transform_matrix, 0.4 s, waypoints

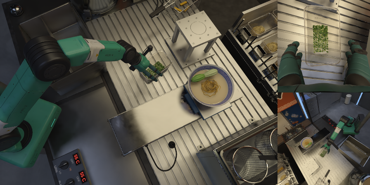R 482 521 109, 36 30 -88, 84 -52 16, 126, tips 18 -74 147, 18 74 147, -18 74 147, -18 -74 147. Camera 575 75 991, -10 32 -94, 94 34 1
matrix: 0.414 0.836 0.360 0.482 0.795 -0.525 0.304 0.521 0.443 0.161 -0.882 0.109; gripper: 0.126; thumb: 0.018 -0.074 0.147; index: 0.018 0.074 0.147; middle: -0.018 0.074 0.147; ring: -0.018 -0.074 0.147

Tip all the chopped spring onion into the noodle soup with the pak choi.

matrix: 0.413 0.836 0.361 0.482 0.795 -0.525 0.304 0.521 0.444 0.161 -0.881 0.080; thumb: 0.018 -0.074 0.146; middle: -0.018 0.074 0.146
